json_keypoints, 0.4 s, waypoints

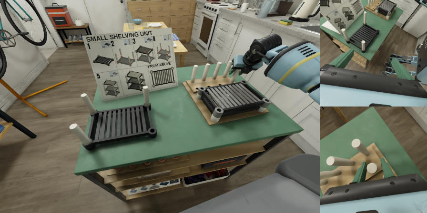R 660 -588 86, 50 -24 -84, -43 -90 0, 40. L 399 274 269, 22 -72 -66, -96 -29 -1, 110. Base. Head -17 46. Camera 214 -24 436, 66 -20 -72, -29 -96 0
{"right": {"points": [600.8, -559.9, 186.7, 673.1, -561.2, 86.5, 647.6, -615.2, 86.5]}, "left": {"points": [372.6, 360.4, 348.0, 336.7, 255.3, 268.6, 461.3, 292.6, 269.5]}, "base": [0.0, 0.0, 0.000], "head": [-0.299, 0.804]}

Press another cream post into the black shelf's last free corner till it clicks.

{"right": {"points": [603.5, -561.0, 175.1, 676.0, -562.3, 75.0, 650.5, -616.3, 75.0]}, "left": {"points": [372.5, 360.4, 348.0, 336.6, 255.4, 268.6, 461.2, 292.6, 269.5]}, "base": [0.1, 0.2, 0.000]}
